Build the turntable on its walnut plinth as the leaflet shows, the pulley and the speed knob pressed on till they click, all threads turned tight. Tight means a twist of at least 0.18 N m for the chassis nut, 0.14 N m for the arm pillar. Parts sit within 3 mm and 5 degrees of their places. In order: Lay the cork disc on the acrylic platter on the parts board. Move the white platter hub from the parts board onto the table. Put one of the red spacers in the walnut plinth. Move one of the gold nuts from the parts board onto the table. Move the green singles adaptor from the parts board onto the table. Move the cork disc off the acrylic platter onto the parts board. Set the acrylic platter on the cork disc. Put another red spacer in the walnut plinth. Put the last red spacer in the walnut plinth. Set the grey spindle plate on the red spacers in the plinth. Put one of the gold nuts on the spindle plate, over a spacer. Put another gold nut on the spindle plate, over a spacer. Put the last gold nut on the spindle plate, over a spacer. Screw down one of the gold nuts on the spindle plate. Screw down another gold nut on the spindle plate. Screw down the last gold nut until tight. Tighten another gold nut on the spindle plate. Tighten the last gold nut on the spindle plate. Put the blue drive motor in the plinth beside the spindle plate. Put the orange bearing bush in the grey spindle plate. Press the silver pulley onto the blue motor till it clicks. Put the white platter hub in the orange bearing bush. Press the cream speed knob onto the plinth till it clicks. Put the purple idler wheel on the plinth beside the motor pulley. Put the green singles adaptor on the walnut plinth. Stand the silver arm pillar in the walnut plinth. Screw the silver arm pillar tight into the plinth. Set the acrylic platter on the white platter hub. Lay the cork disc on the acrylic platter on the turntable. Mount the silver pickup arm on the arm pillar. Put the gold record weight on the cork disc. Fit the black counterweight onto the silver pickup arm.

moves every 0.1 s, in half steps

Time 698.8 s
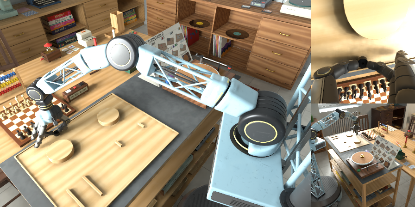C542 R368715435495600496419494441020t500477658i530602674m500520660r470603673e473593421

R502476499
R502478499r500497501
hold
Rr500495502
Rr500495502
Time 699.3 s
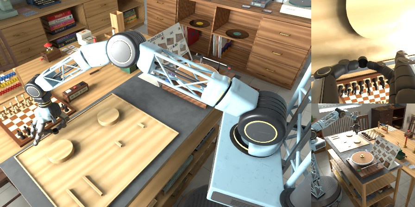C542 R368711435495600496419494442020t500477658i530602674m500520660r470599674e473590421

hold
R500506500
R500522500
R501530502
R500524500
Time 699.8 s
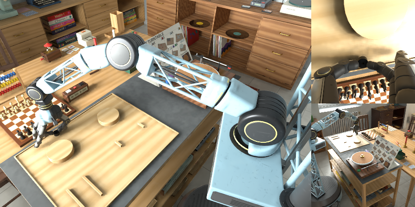C542 R368715435495600496419494441020t500477658i530602674m500520660r470596676e473593421

R500512500
R500504500
hold
hold
R500504500t500507496i500503498m500488494
